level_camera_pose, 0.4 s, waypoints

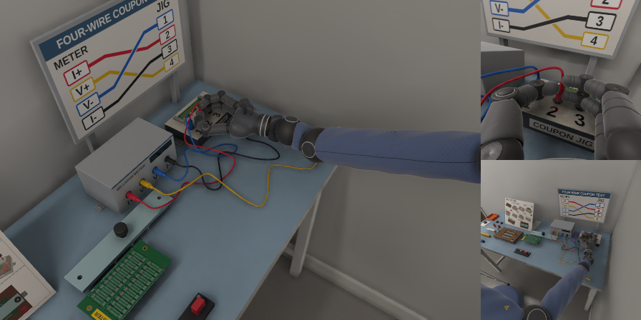R -115 692 834, -94 1 33, 33 -11 94, 3, tips 0 -14 158, 15 11 159, -15 12 160. Base. Camera 759, 0 73 68, 100 0 0
R471673459406501533533489594003t500500500i500500500m500500500 B500500500

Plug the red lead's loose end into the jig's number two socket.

R471675458406501533533489594000t500515490i500488493m500485492
